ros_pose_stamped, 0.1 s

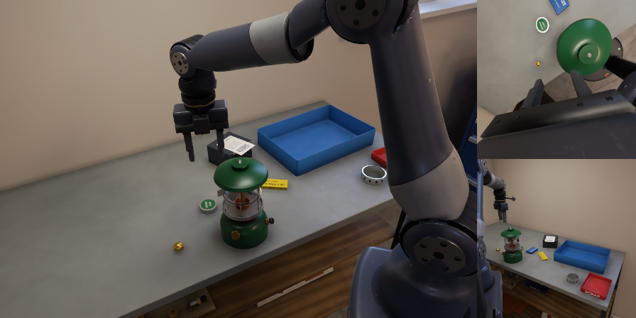R 523 -135 282, 0 -1 -100, -92 -40 0, 56. Base. Camera 232 449 710, 28 -77 -57, -95 -31 -6
pose: {position: {x: 0.5226, y: -0.1345, z: 0.2823}, orientation: {x: 0.835, y: -0.550, z: 0.002, w: 0.003}}
gripper: {position: 0.0558}
base: {forward: 0.0000, left: 0.0000, turn_left: 0.000}

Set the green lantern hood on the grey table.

pose: {position: {x: 0.4835, y: -0.1623, z: 0.2959}, orientation: {x: 0.808, y: -0.589, z: 0.002, w: 0.003}}
gripper: {position: 0.0577}
base: {forward: 0.0002, left: 0.0002, turn_left: 0.000}
